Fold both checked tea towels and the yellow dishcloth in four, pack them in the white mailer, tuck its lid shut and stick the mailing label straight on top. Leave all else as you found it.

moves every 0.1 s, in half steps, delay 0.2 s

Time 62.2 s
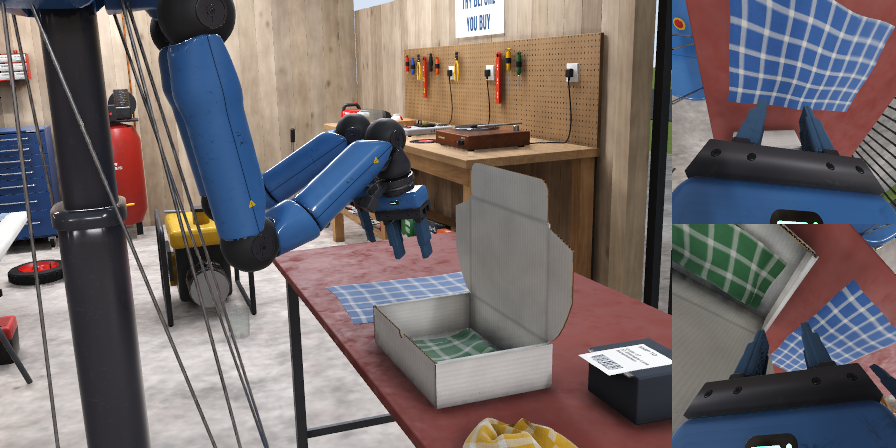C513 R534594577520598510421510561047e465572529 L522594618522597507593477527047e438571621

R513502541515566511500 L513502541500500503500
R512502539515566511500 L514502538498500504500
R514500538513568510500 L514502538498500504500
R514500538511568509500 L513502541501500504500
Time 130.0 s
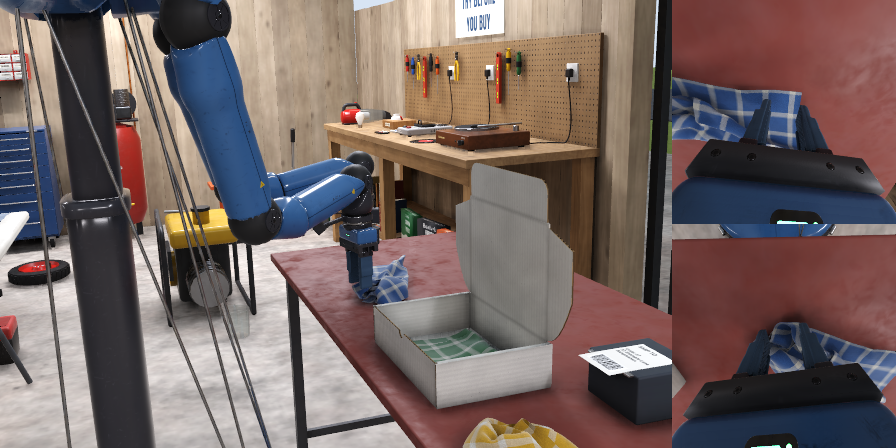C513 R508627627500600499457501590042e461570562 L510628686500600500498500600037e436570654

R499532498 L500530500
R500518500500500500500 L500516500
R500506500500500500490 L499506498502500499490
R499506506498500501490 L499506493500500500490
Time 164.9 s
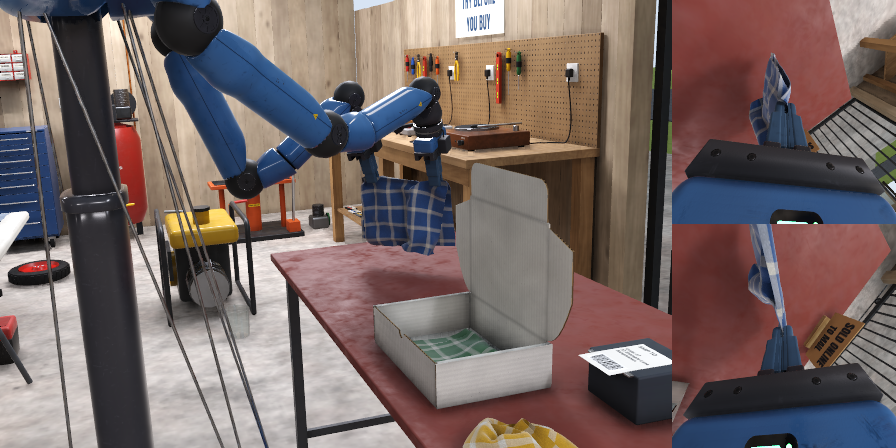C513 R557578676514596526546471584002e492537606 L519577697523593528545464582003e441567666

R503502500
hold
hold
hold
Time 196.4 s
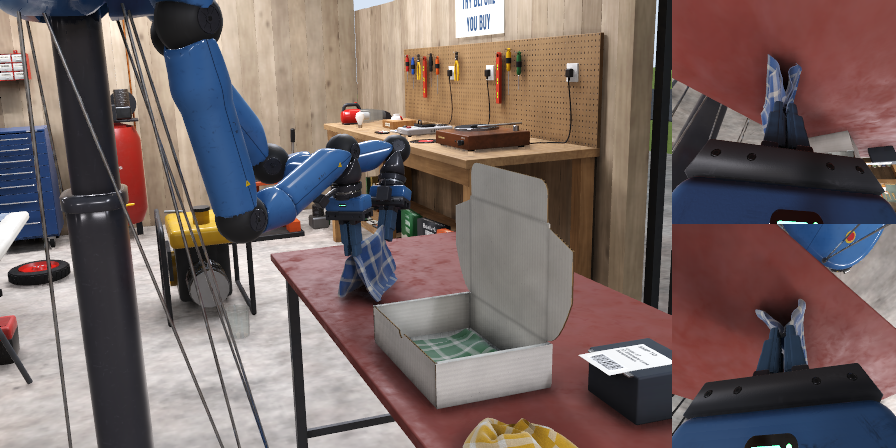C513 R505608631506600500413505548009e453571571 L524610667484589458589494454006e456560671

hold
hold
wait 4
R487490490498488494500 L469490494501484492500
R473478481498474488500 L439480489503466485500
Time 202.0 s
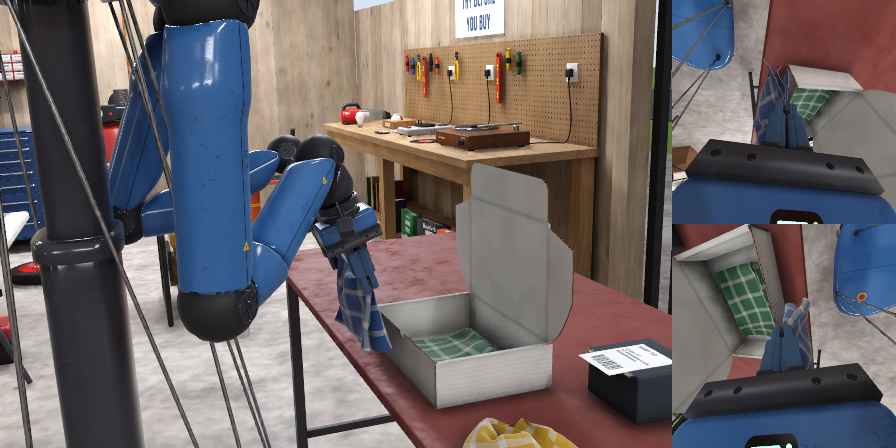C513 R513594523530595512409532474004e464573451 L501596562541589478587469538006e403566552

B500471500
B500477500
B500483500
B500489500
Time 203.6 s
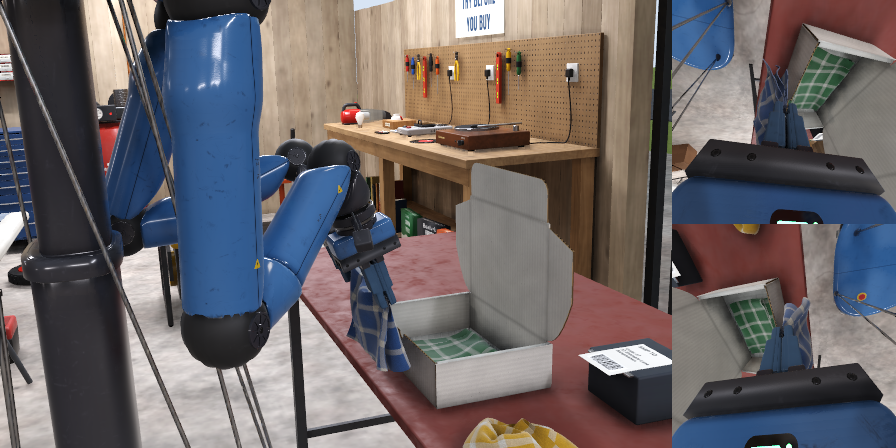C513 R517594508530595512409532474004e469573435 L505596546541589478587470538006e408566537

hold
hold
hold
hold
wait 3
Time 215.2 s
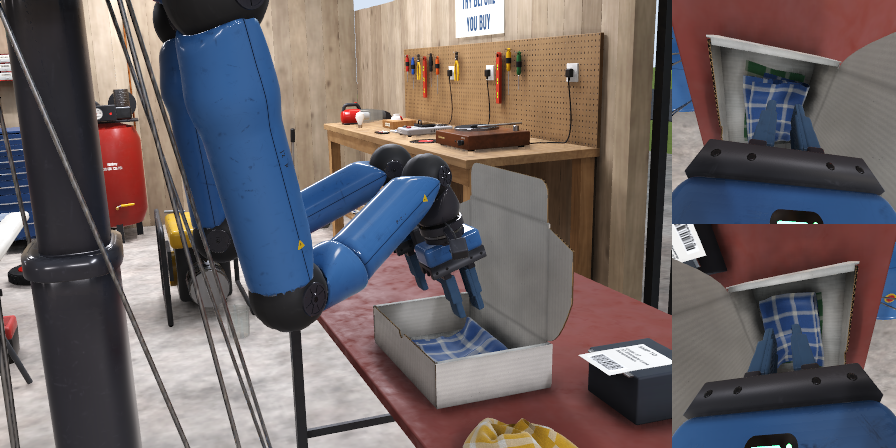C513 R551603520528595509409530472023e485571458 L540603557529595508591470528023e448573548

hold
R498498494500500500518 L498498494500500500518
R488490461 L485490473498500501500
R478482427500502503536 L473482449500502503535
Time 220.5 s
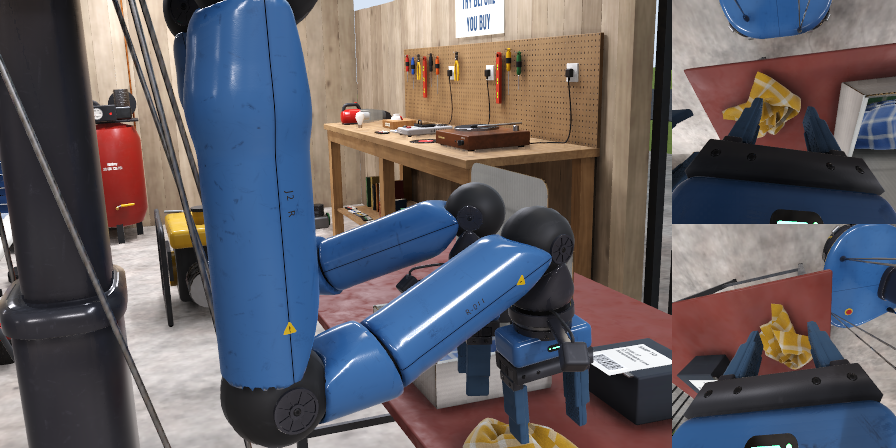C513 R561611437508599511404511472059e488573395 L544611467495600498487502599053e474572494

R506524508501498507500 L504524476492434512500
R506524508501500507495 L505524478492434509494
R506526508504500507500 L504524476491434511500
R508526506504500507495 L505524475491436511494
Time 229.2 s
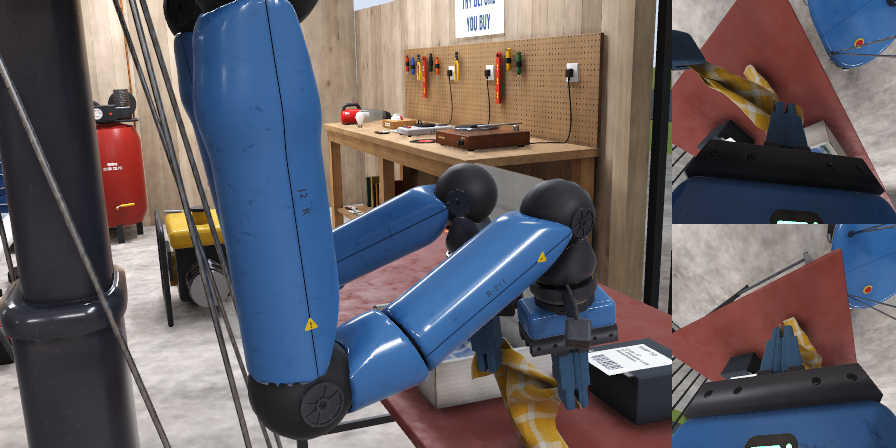C513 R568597438518597514402519500003e493573397 L550597465519598508416512553003e472572492

R515410524511520475500 L532410544517518473500
R516410526512520474500 L533410546516518476500
R516410526514520473500 L534410547515518477500
R516408526514520473500 L533410546515518477500
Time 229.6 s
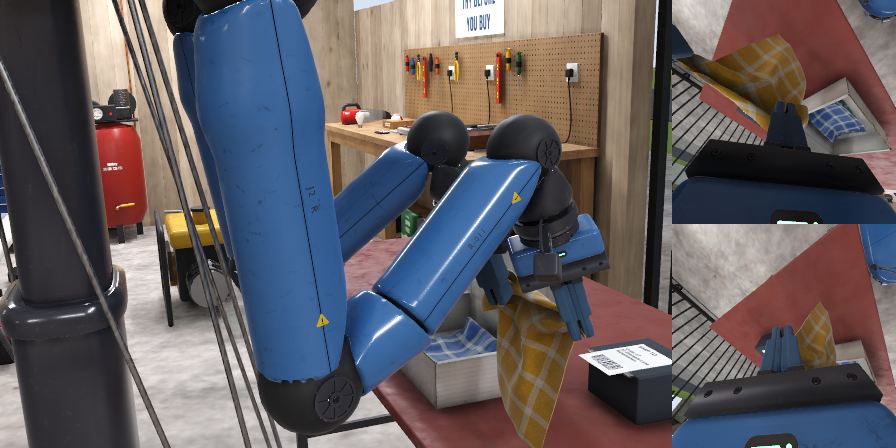C513 R571577443538591517408535518003e496573400 L556577474541590515429521567003e474572492

R513408525512520474500 L532408544515518477500
R512414524512518477500 L529414541515516477500
R509446514508512485500 L517448527510508487500
L506484510
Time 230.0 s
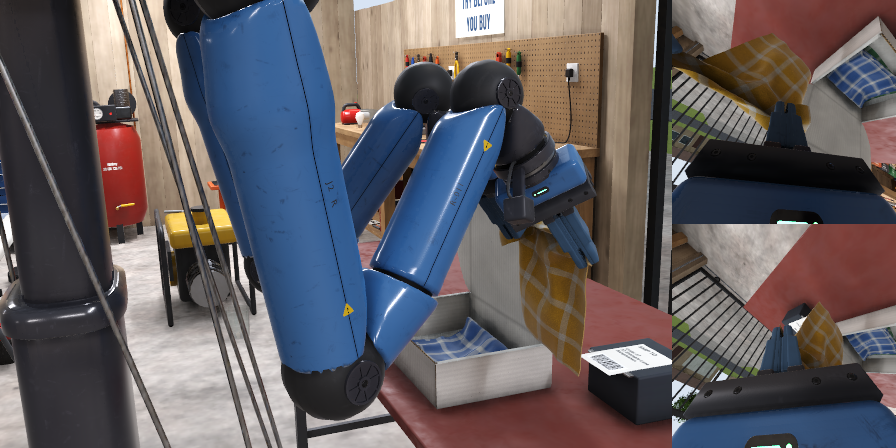C513 R574559448556581518419548533003e501572405 L562559483556581517442524578003e479571491

L500498503502498499500
R502500496
hold
hold
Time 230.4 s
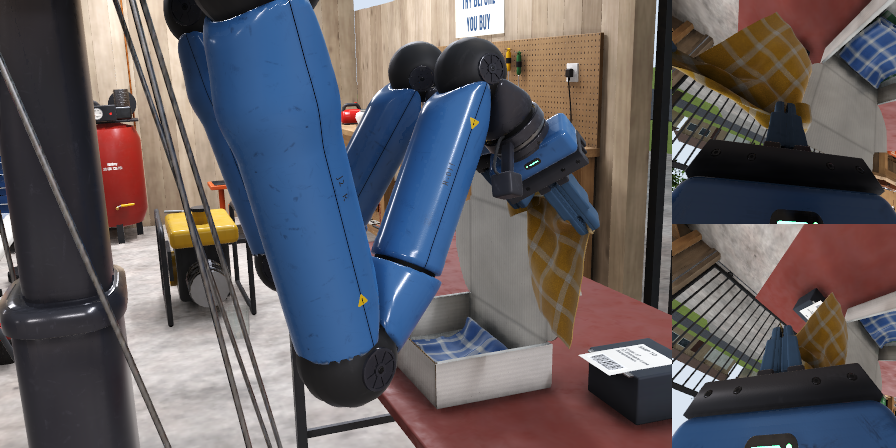C513 R575552450562577519424552539003e503571408 L565552486562577517447524581003e482570491

L500504503
hold
hold
hold
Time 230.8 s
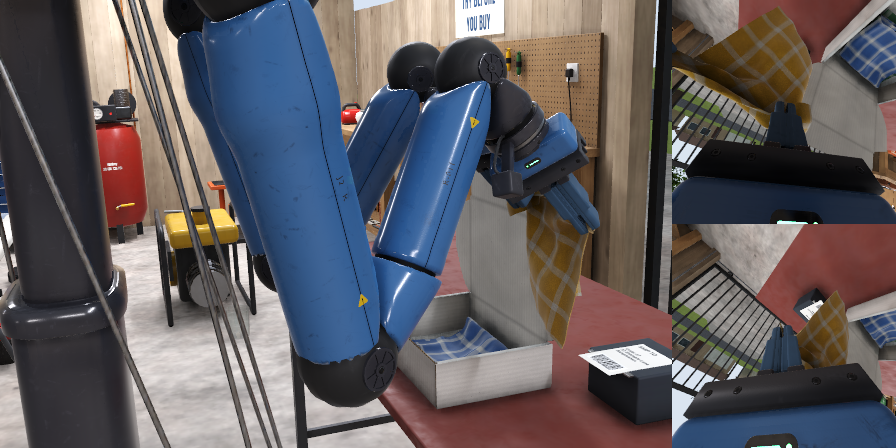C513 R575552450562577519424552539003e503571408 L565552486562576518447524581003e482570491

hold
hold
hold
hold
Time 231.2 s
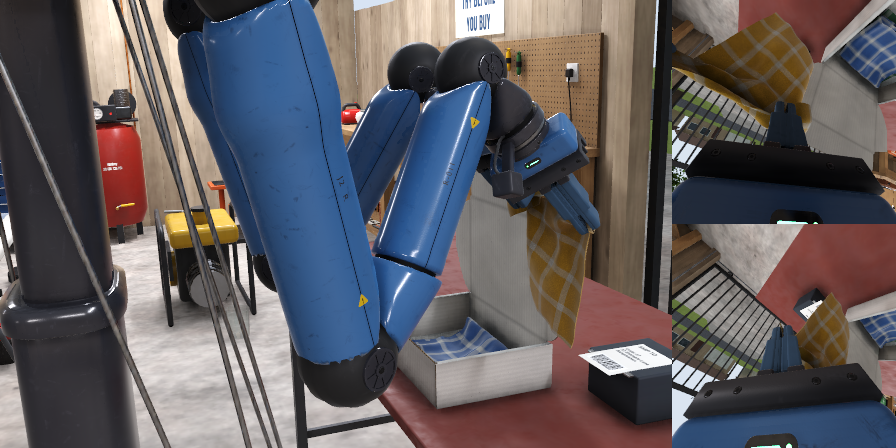C513 R575552450562576519424552539003e503571408 L565552486562576518447524581003e482570491

hold
hold
hold
L498502501
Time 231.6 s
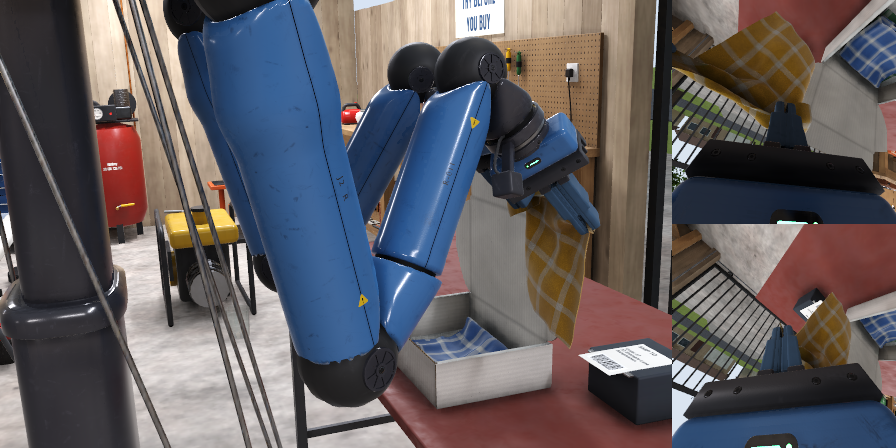C513 R575552450562577519424552539003e503571408 L565552486562576518447524581003e482570491

hold
hold
hold
hold
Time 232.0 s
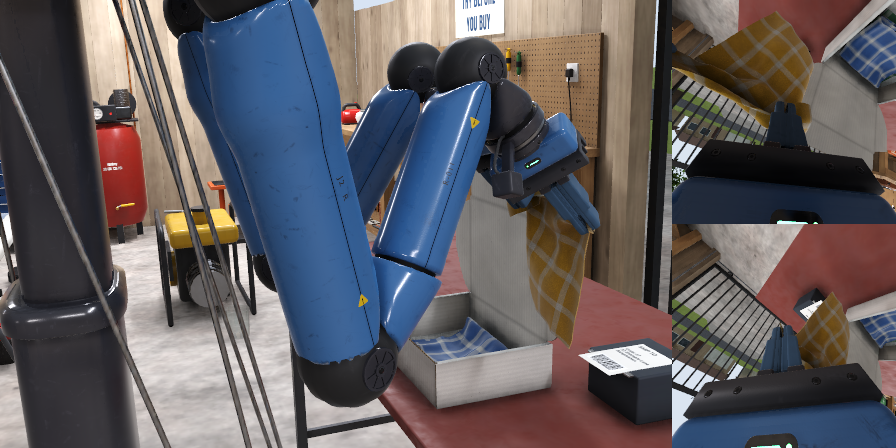C513 R575552450562577519424552539003e503571408 L565552486562576518447524581003e482570491

hold
hold
hold
hold
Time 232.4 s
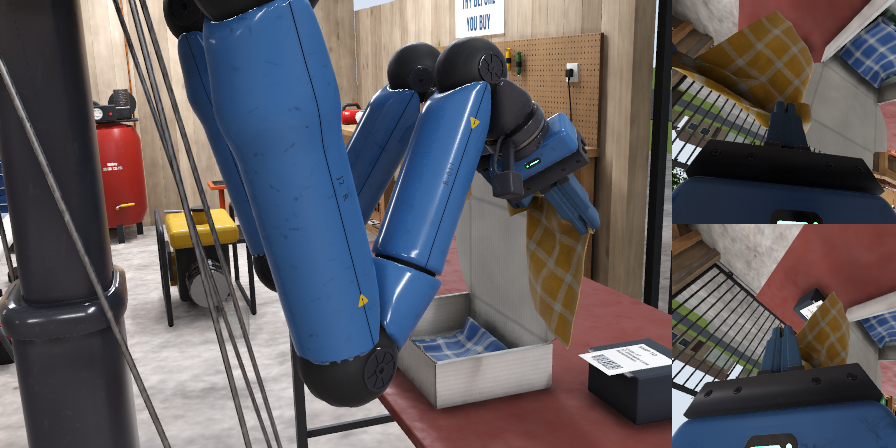C513 R575552450562577519424552539003e503571408 L565552486562576518447524581003e482570491

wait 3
B500501500
B500503500
B500507500
B500512500
B500517500
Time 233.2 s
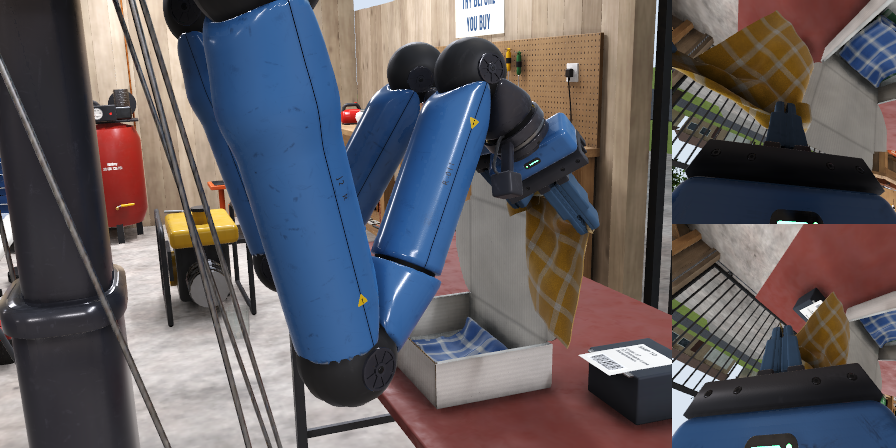C513 R575552450562577519424552539003e503571408 L565552486562576518447524581003e482570491

B500521500
B500526500
B500530500
B500534500
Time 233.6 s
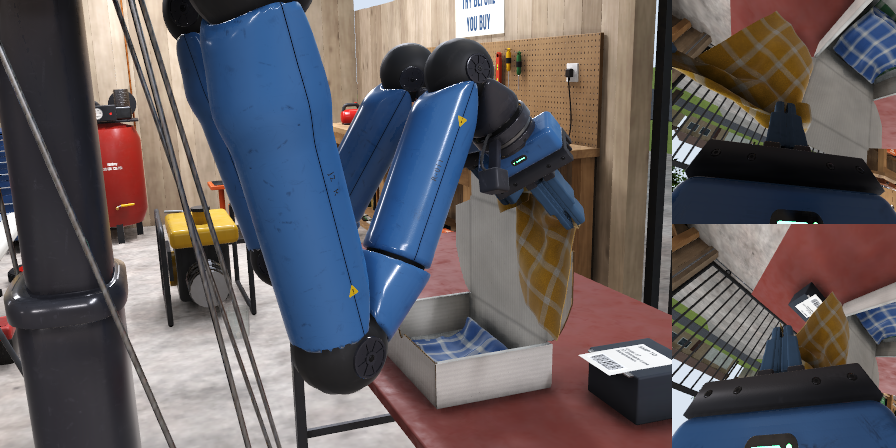C513 R572552460562577519424552539003e500571418 L562552496562576518447524581003e479570501

B500538500
B499542500
B499546500
B500549500
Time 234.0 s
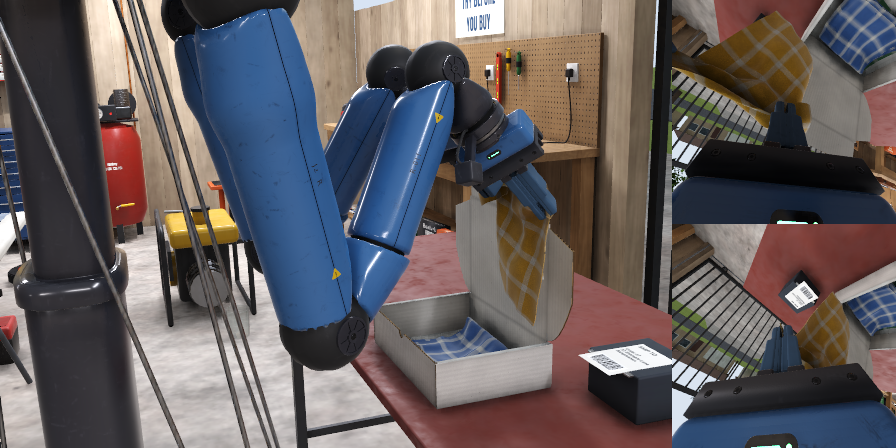C513 R567552476562577519424552539003e495571434 L557552512562576518447524581003e474570517

B500552500
R502502499 B500555501
B500556501
B500558500
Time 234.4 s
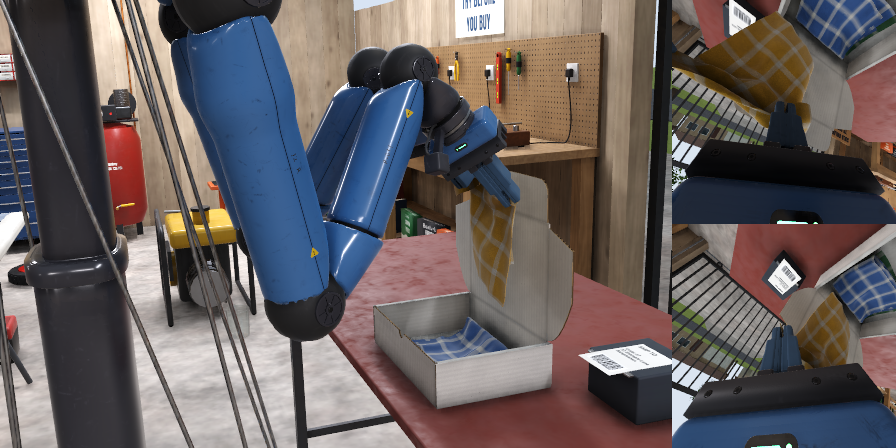C513 R560552498562577519424552539003e489571456 L550552534562576518447524581003e467570539

B499561500
B500562500
B500562500
B500563500
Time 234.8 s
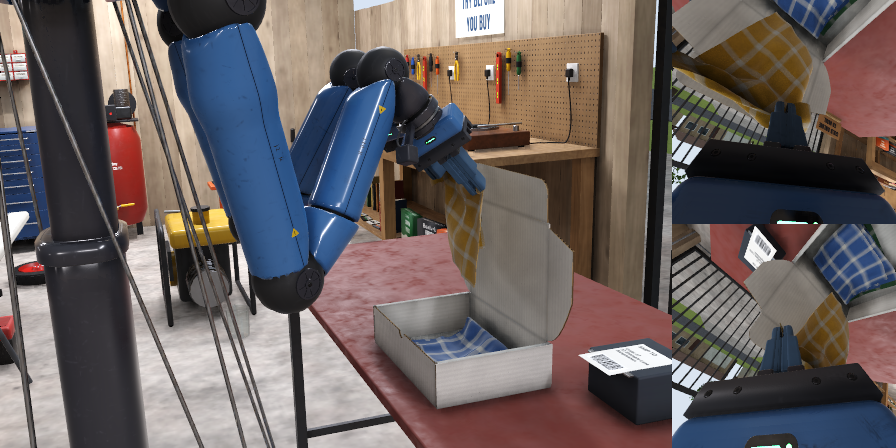C513 R553552524562576519424552539003e481571481 L542552560562576518447524581003e459570565

B499563500
B500563500
B500562500
B500560500
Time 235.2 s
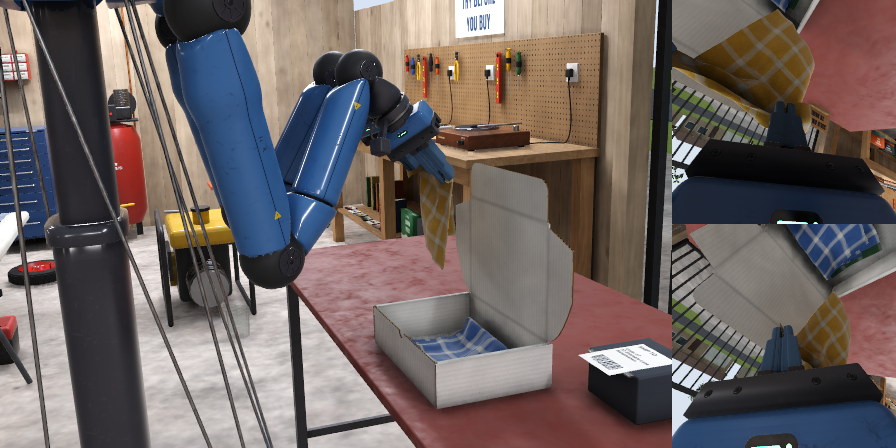C513 R545552551562577519424552539003e473571508 L534552587562576518447524581003e451570592

B499559500
B499557500
B500555500
B500553501
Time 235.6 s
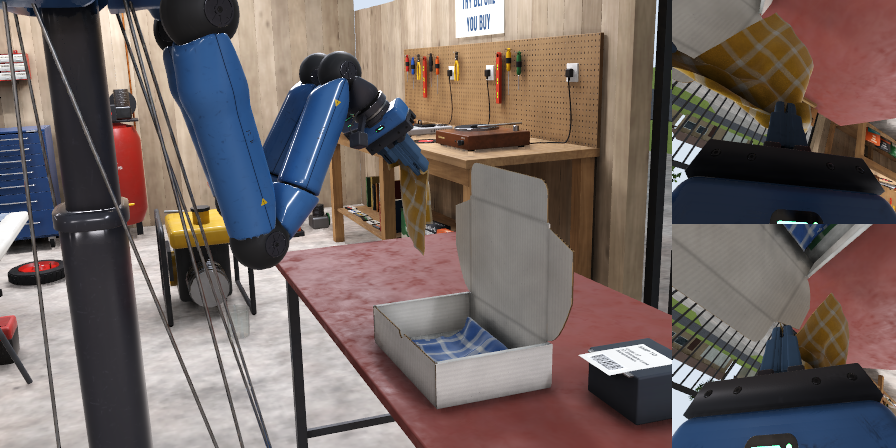C513 R538552573562577519424552539003e467571527 L528552609562576518447525581003e446570611

B500551501
B500548500
B500544500
B499540500
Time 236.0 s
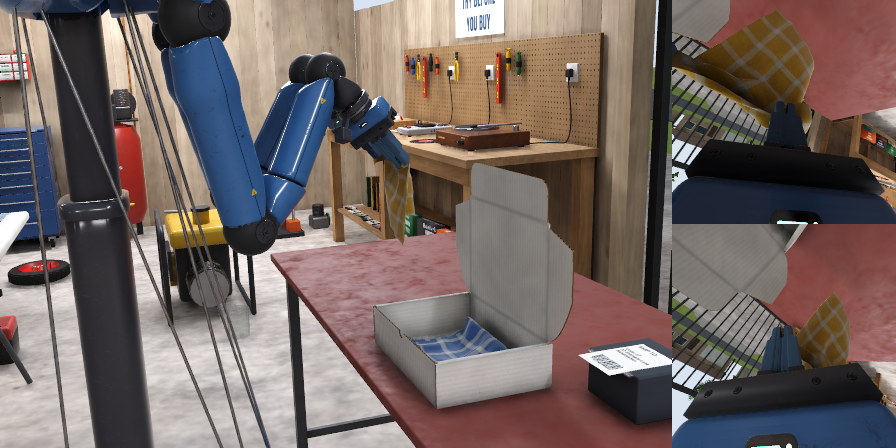C513 R531552595562577519424552539003e460571550 L521552631562576518447525581003e439570634

B500536500
B500532500
B500527500
B500523500
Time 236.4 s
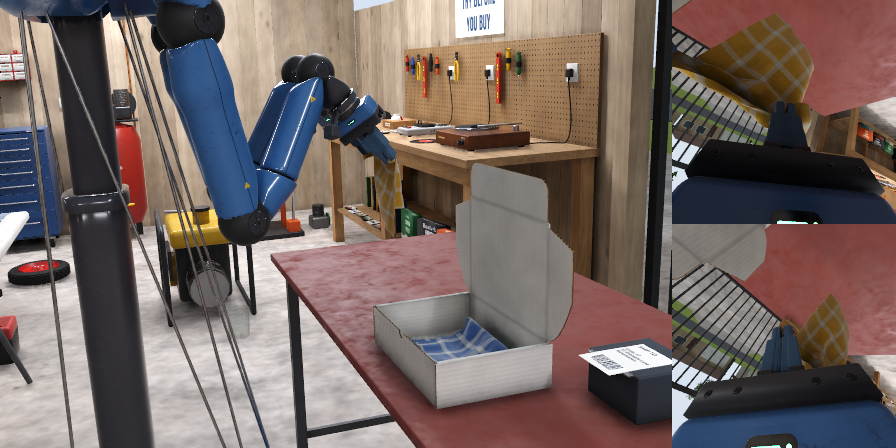C513 R526552612562576519424552539003e455571568 L516551648562576518447525581003e433570651

B500519500
B500514500
B500509500
B500504500
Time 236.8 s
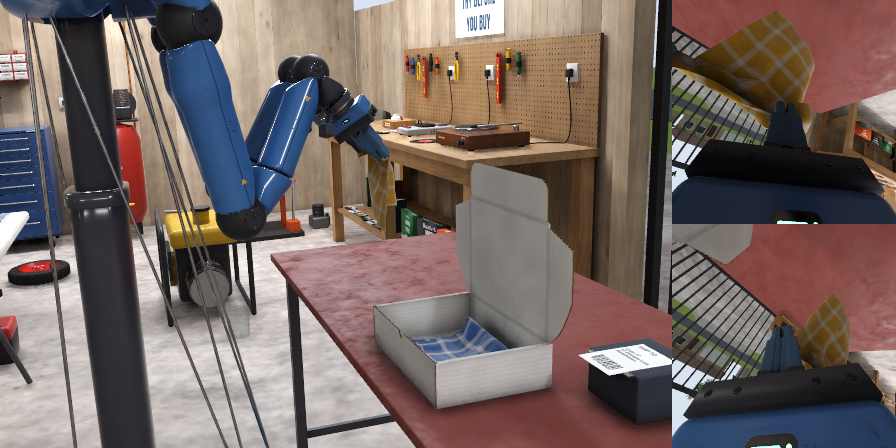C513 R523552621562577519424552539003e452571578 L513552657562576518447525581003e430570661

hold
hold
hold
hold
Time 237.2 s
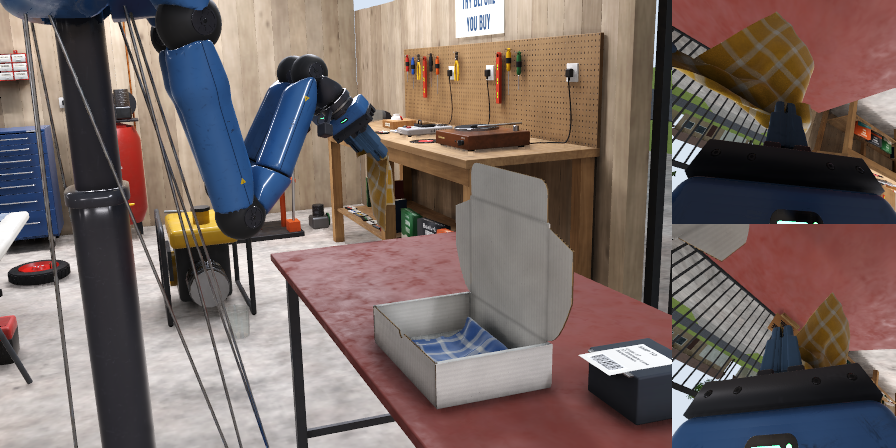C513 R523552623562577519424552539003e451571580 L513552659562576518447524581003e430570664

hold
R498500501500500500500 L498500501500500500500
hold
hold
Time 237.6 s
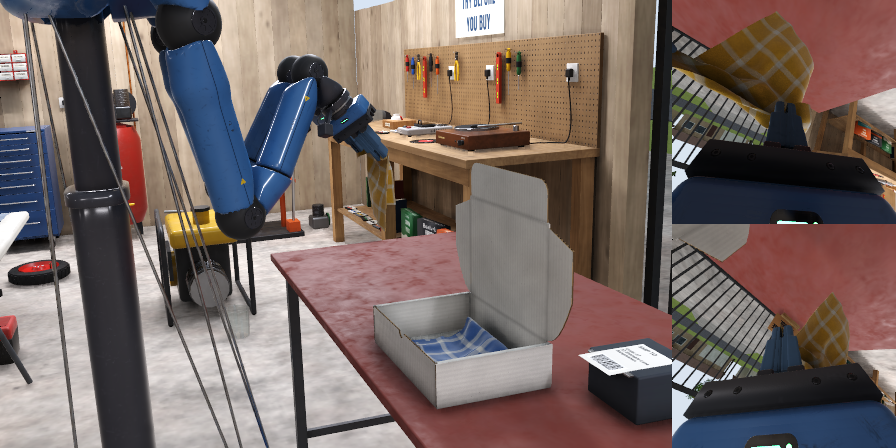C513 R523552623562576519424552539003e451571580 L513551659562576518447524581003e430570664

hold
hold
R502500499
hold
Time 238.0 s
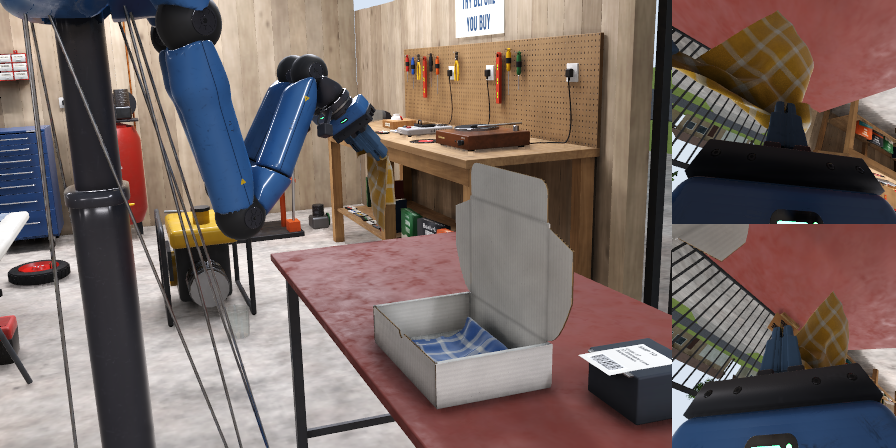C513 R523552623562576519424552539003e451571580 L513551658562576518447524582003e430570664

hold
hold
hold
hold
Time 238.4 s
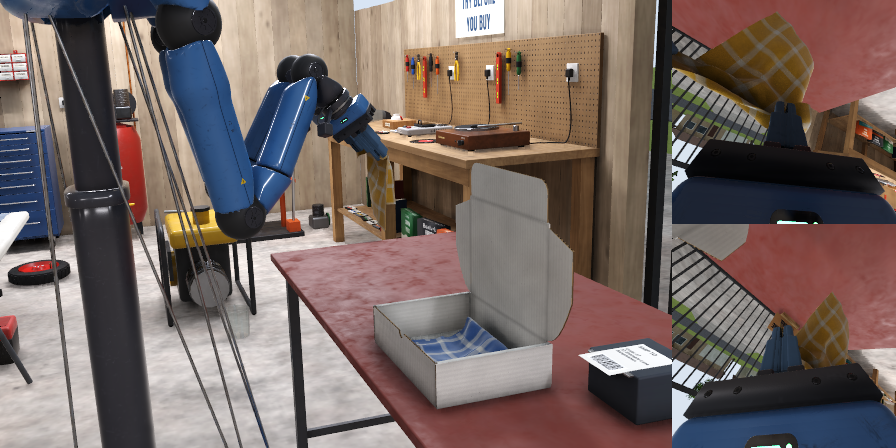C513 R523552623562576519424552539003e451571580 L513551658563576518447524582003e430570663

R544510512498500501500 L544510515507508505500
R587518529497500503500 L587518529515520508500
R606520534497502505500 L606522536516524510500
R609520534 L608524535516524510500
R606520534498500504500 L605522532516524510500
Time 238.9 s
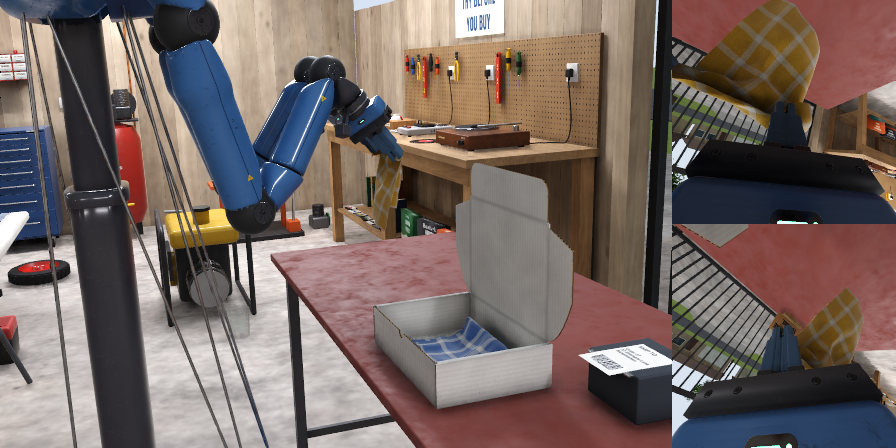C513 R534554627561577518423551539003e457570583 L524553662561577517455516588003e435568664

R601518533498500504500 L601518530518524509500
R599516532 L599516532516524507500
R601518533498500501500 L599518532516524507500
R604518533498500504500 L602520532518524509500
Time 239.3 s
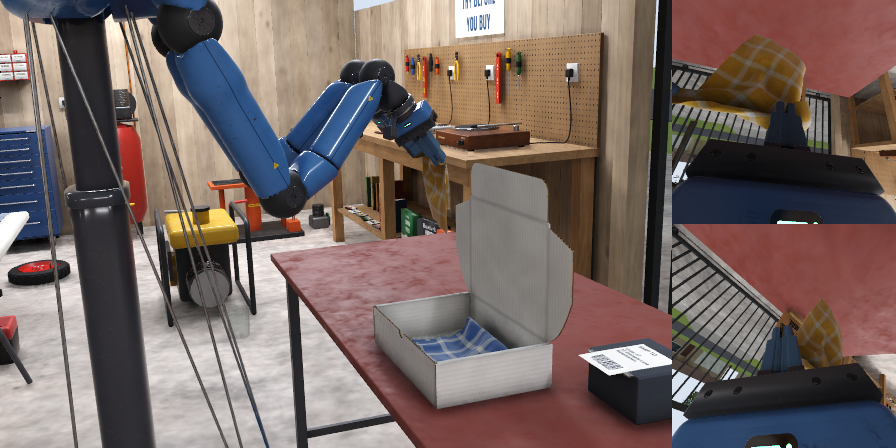C513 R560558635558580517422549539003e474562592 L550558671558580516474500596003e453560667

R598518533498500504500 L595520530515522508500
R561512520 L558514517508514506500
L518506503
hold
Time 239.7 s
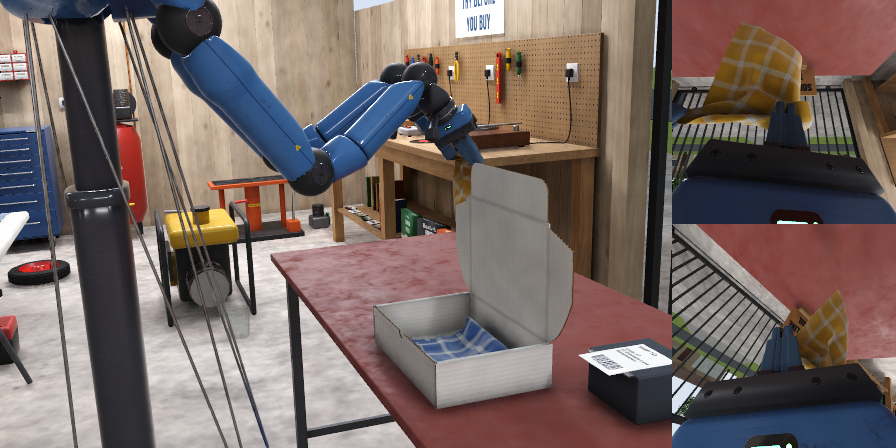C513 R579562642555582515420547538003e486553597 L569562677555582516489489599003e466551670

L493496498500500497500
hold
hold
R504502502
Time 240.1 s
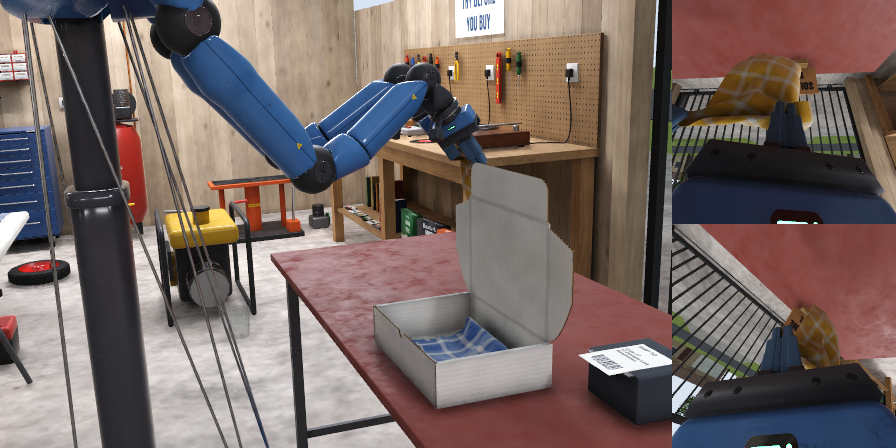C513 R578561641556581516421547538003e486553597 L569561677556581516489488599003e465552670

L504504499
L504502499
hold
hold
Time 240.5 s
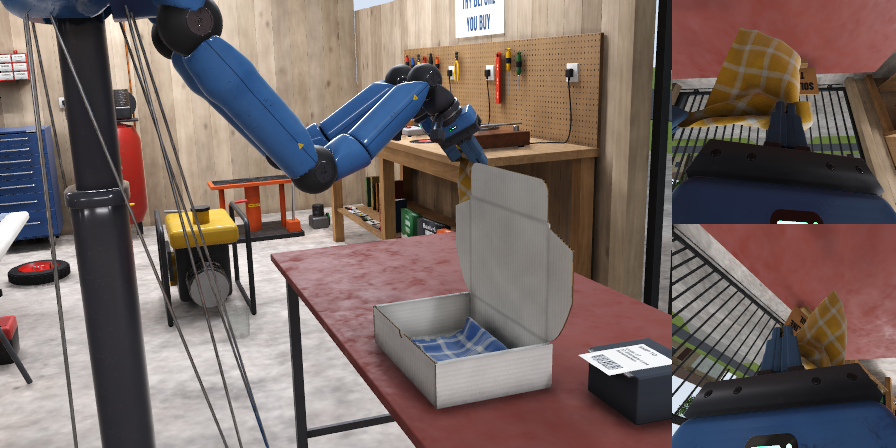C513 R579562642556581516420547538003e486553597 L570562677556581516489489599003e466552670

L498500501
hold
hold
hold
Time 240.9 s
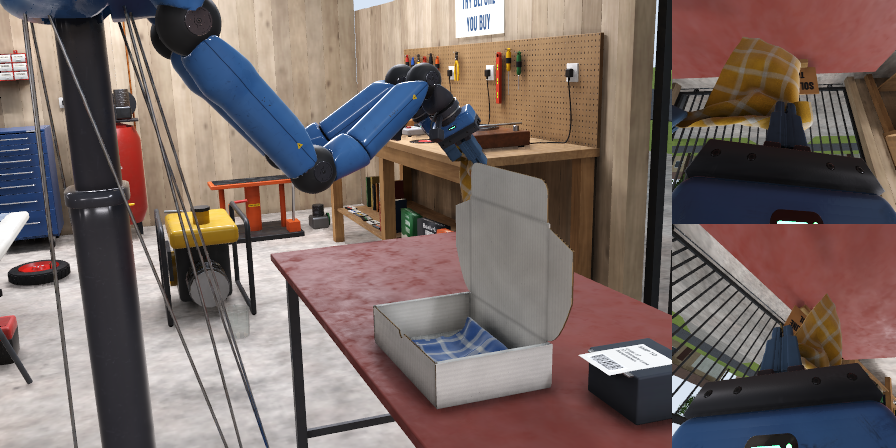C513 R579562642556581516421547538003e486553597 L570562677556581516489489599003e466551670

hold
hold
hold
hold
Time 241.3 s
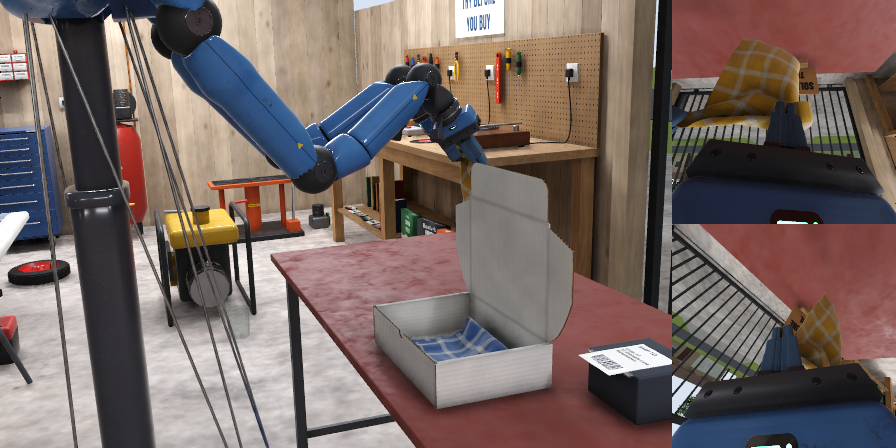C513 R579562642556581516421547538003e486553597 L570562677556581516489489599003e466551670

hold
hold
hold
hold
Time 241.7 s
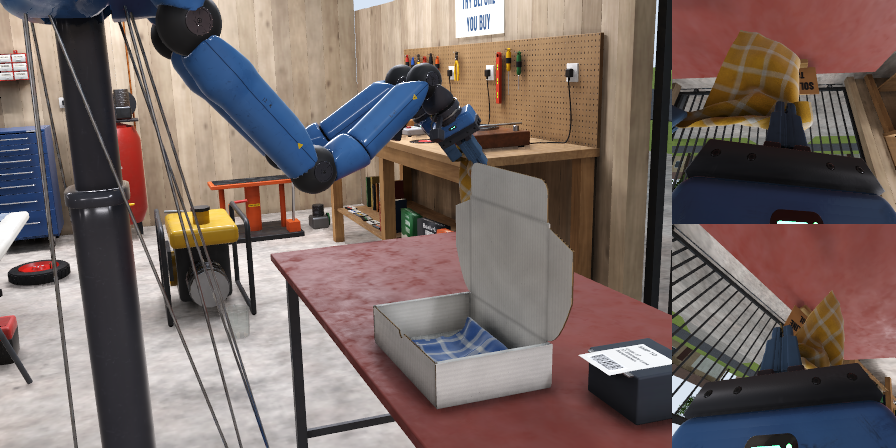C513 R579562642556581516421547538003e486553597 L570562677556581516489489599003e466551670

hold
hold
hold
hold
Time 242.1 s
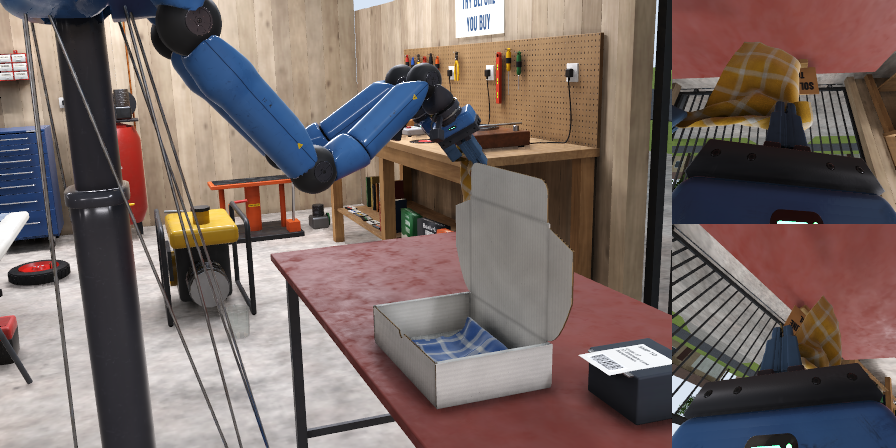C513 R579562642556581516421547538003e486553597 L570562677556581516489489599003e466551670

hold
hold
hold
hold
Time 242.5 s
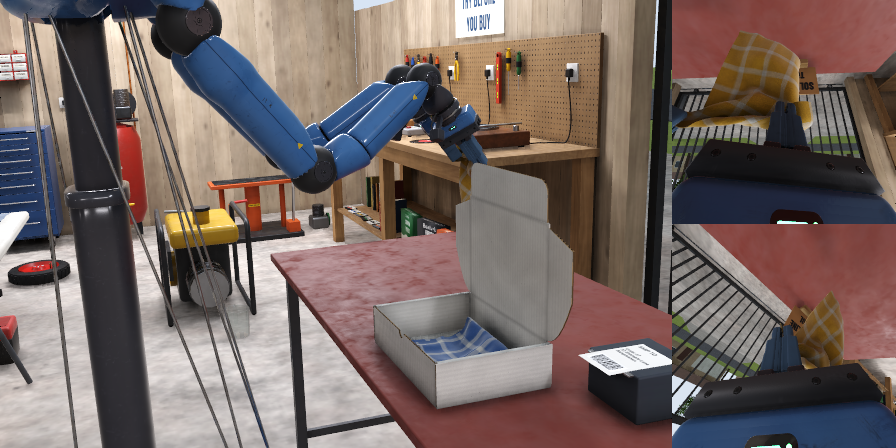C513 R579562642556581516421547538003e486553597 L570562677556581516489489599003e466551670

hold
hold
hold
hold
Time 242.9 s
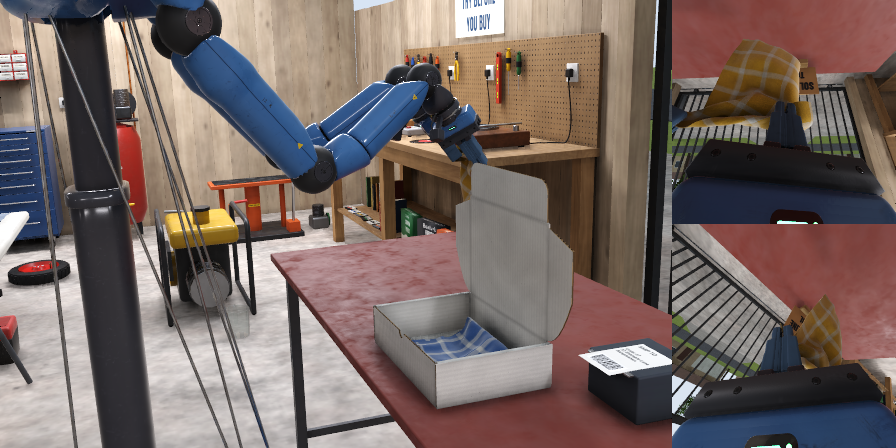C513 R579562642556581516421547538003e486553597 L570562677556581516489489599003e466551670

hold
hold
hold
hold
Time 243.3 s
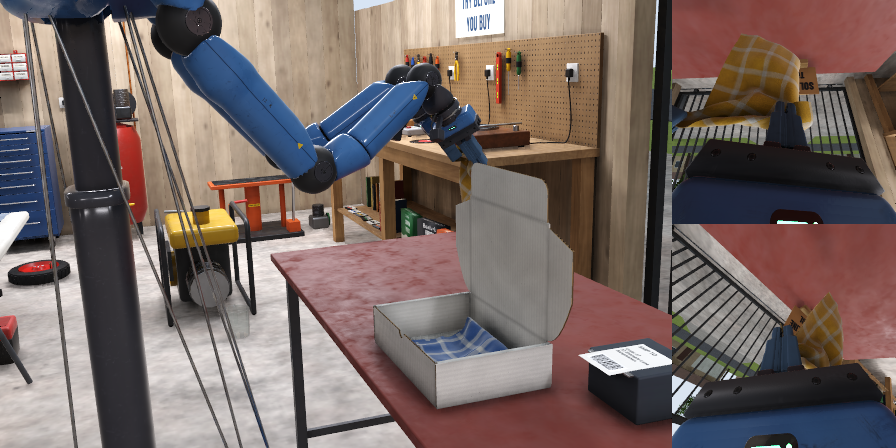C513 R579562642556581516421547538003e486553597 L570562677556581516489489599003e466551670

hold
hold
R500530500500500503500 L500530500500500503500
R500560500498500507500 L500560500498500507500
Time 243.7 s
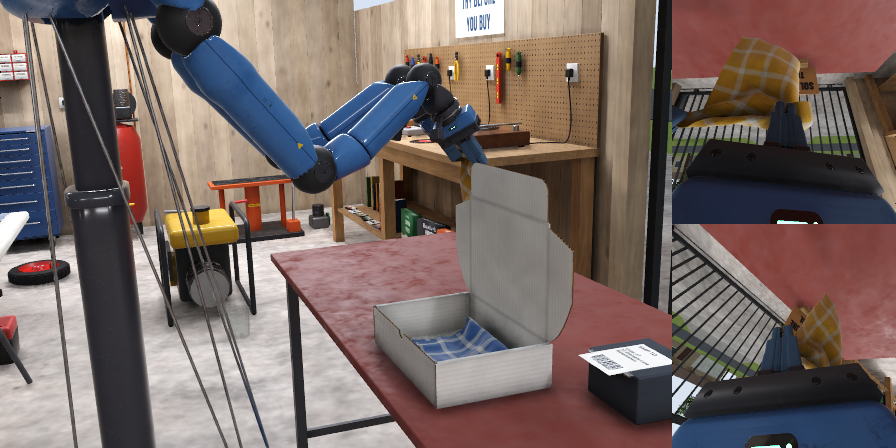C513 R579562642556581516421547538003e486553597 L570562677556581516489489599003e466551670

R492568496496500508500 L492568496498500510500
R479560494498500510500 L479560494498500510500
R463550490498500510500 L461550488498500510500
R446540485496500511500 L446538485496500511500
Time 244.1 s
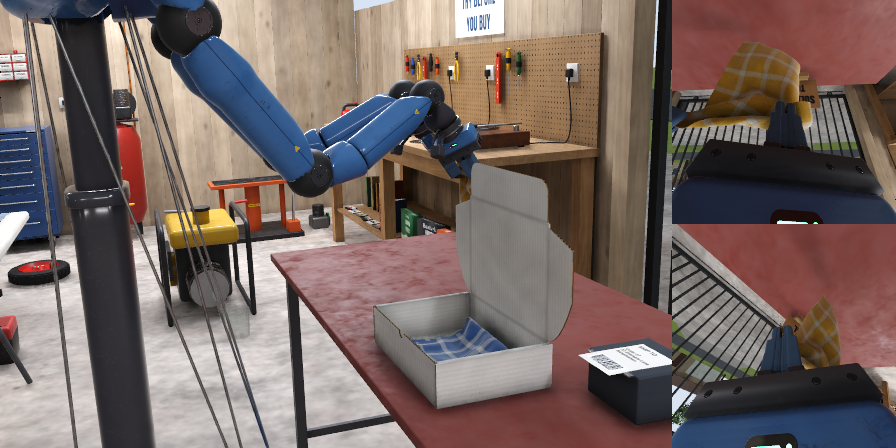C513 R577575641551585514418543537003e483556595 L568576677551585514490489599003e463554670

R433530483496500511500 L435528481496500511500
R428524479498500510500 L429526481498500510500
R427528478498500510500 L426530481498500510500
R427534478496500511500 L425534479496500511500
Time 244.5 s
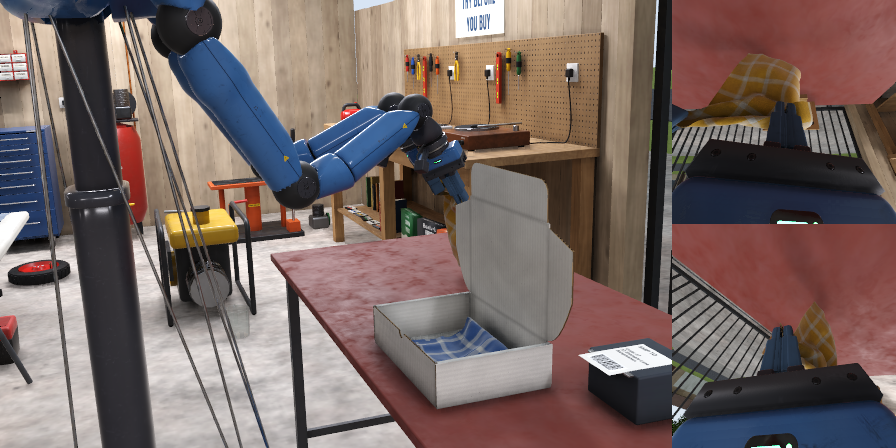C513 R564583637544589512415537536003e475562591 L554584673544589512491491599003e454560669

R425542479497500513500 L425542479497500513500
R425550479497500513500 L426548481497500513500
R425556479496500514500 L425556479497500513500
R426560481496500511500 L425560479497500513500
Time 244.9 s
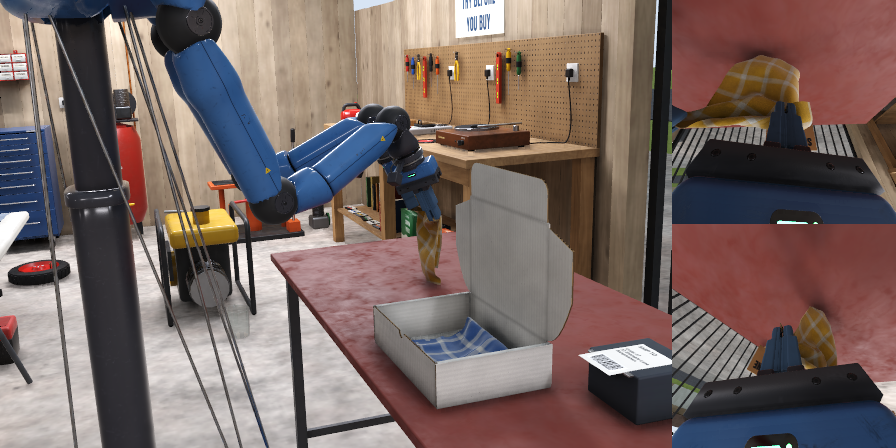C513 R547592633536593510412531535003e464568585 L538593668536593510491493599003e442566668

R428564479496500511500 L426564481496500511500
R428566479496500511500 L428566479496500511500
R428566479498500510500 L428568479498500510500
R428568479498500510500 L429568481496500508500
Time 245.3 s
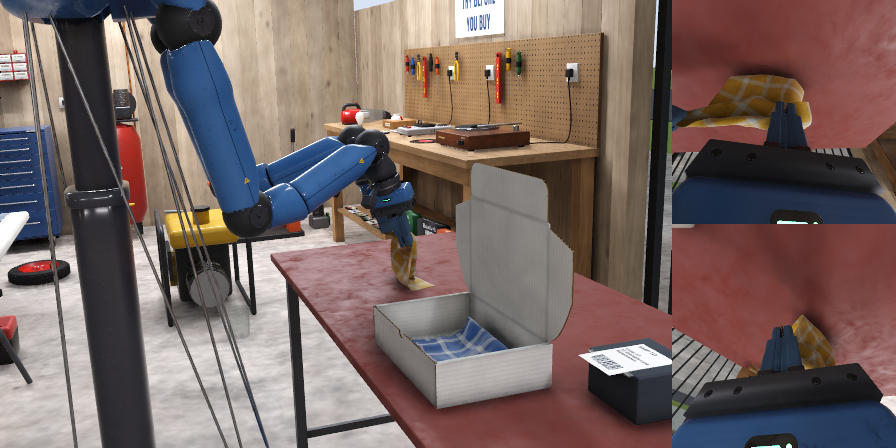C513 R531606628528596508409524535003e452571578 L521607664528596508492494599003e428571668

R428568479498500510500 L429566481496500508500
R429566481498500507500 L429566481498500507500
R433562483499500506500 L432562481498500507500
R438554482499500506500 L436554483499500506500
